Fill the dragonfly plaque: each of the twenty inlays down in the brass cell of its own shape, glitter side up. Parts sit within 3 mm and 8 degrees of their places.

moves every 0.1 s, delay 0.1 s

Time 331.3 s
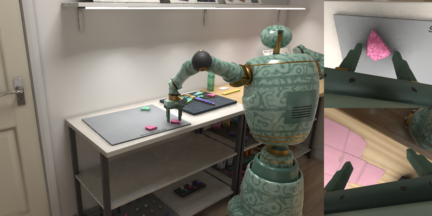C519 R735624752500600500476500403110e787589705 L516655644500600500409500459062e544558591

hold
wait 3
L500500500500500500482
hold
hold
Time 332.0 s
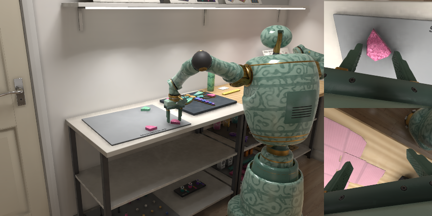C519 R735624752500600500476500403110e787589705 L516655644500600500409500459047e544558591

hold
L500496499
L500489499500500500496
L501482502500498500500
L502478506500494500500
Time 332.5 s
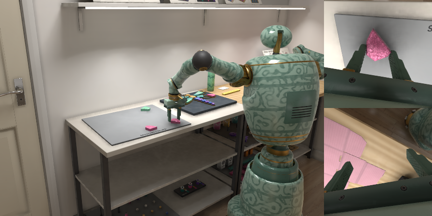C519 R735624752500600500476500403110e787589705 L516652643500600500409500459047e546556590

L503478513500489500500e502492503
L505481520500484500500
L507487528500478500500
L509492535500472500500
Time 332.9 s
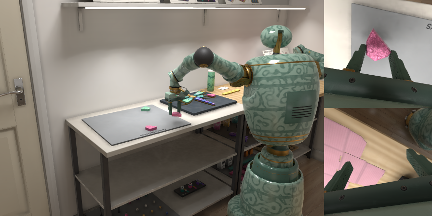C519 R735624752500600500476500403110e787589705 L518643650500600500419500442047e545552594

L509497539500468500500
L510499539500466500500
L510500539501465500500
L510500540501464500500
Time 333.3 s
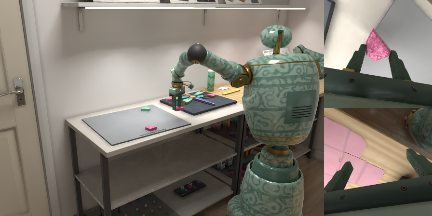C519 R735624752500600500476500403110e787589705 L522642667500600499455499411047e537552608

L509500540501464500500e482511529
L509500539501464501500e484512529
L509500539501464501500e486510531
L510499540501464500500e489506535
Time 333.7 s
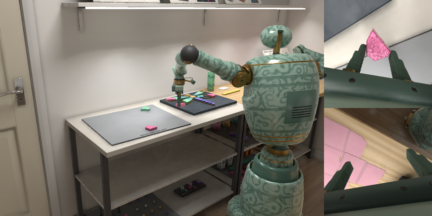C519 R735624752500600500476500403110e787589705 L526642682500600499500499400047e532555617

L509499540501464500500e494498539
L509500539501464500500e500489544
L510500540501464500500
L510500540501465500500
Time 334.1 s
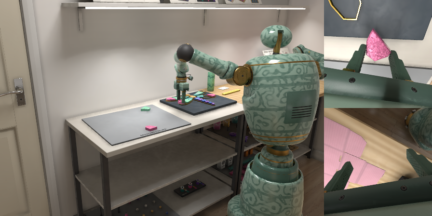C519 R735624752500600500476500403110e787588705 L530642699500600499552499414047e529554635

L510502538501467500500
L508504533501470500500
L506505525501476501500e507500528
L504505516501483501500e502505516
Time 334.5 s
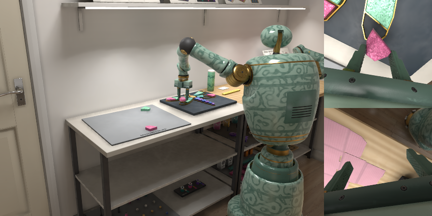C519 R735624752500600500476500403110e787588705 L535644716500600499588499453047e535549658

L501504508501490500500e501503509
L500502503e501501505
L500501500e500501502
hold
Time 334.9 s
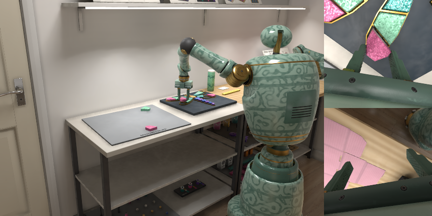C519 R735624752500600500476500403110e787588705 L535646719500600500594500465047e535550660

hold
hold
L499504499500499500500
L499509499
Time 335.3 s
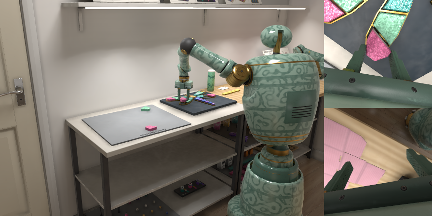C519 R736624752500600500476500403110e787588705 L535646719500600500594500465047e535550660

L499511499
L500510499
L500507499
L500505499
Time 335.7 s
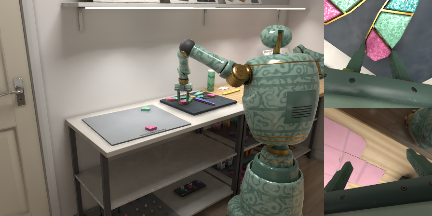C519 R735624752500600500476500403110e787588705 L535651719500600500594500465047e534552662

hold
L500501500
L500500500
hold
L500500500500500500511
hold
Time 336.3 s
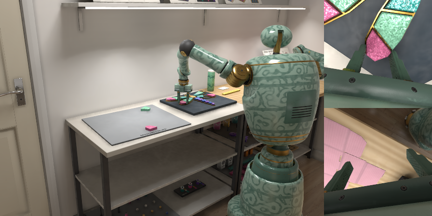C519 R735624752500600500476500403110e787588705 L535651719500600500594500465047e534552662

hold
hold
L500498499
L500492499
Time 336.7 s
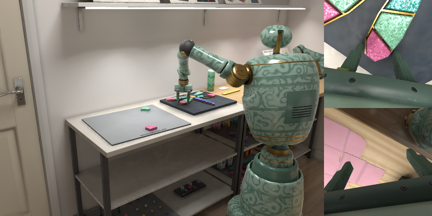C519 R735624752500600500476500403110e787588705 L535652719500600500594500465058e534552662

L500486499500499500500
L498485495500497500500
L495488489500494500500
L490493479500489500500
